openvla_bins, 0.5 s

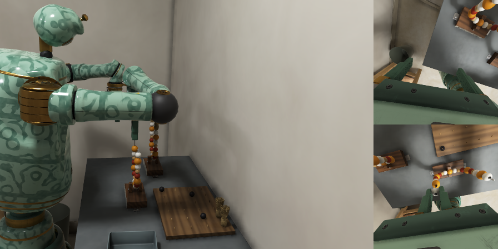R -192 41 1241, -6 97 25, 23 26 -94, 19. L -326 -38 1533, -6 97 25, 36 25 -90, 110. Base. Camera 583, 6 -97 -25

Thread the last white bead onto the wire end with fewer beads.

127 136 130 129 128 128 0 128 128 128 128 128 128 255 128 128 128
